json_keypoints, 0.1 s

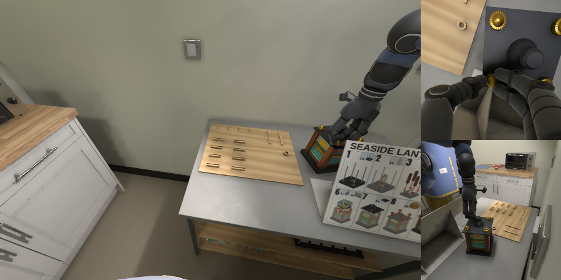R 722 -294 190, 0 0 -100, 46 -89 0, 11, tips 0 -18 176, 15 15 178, -15 16 178. Base. Camera 135 21 611, 70 24 -68, 32 -95 -1
{"arm": {"points": [722.2, -294.1, 309.6, 715.1, -280.3, 189.6, 729.5, -307.9, 189.6], "thumb": [0.0, -17.8, 176.3], "index": [15.2, 15.4, 177.7], "middle": [-15.2, 16.3, 177.5]}, "base": [0.0, 0.0, 0.000]}

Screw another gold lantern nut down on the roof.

{"arm": {"points": [722.9, -294.4, 309.1, 722.0, -284.4, 189.2, 723.8, -304.3, 189.1], "thumb": [0.0, -12.2, 174.2], "index": [15.2, 10.4, 176.0], "middle": [-15.2, 12.6, 176.5]}}
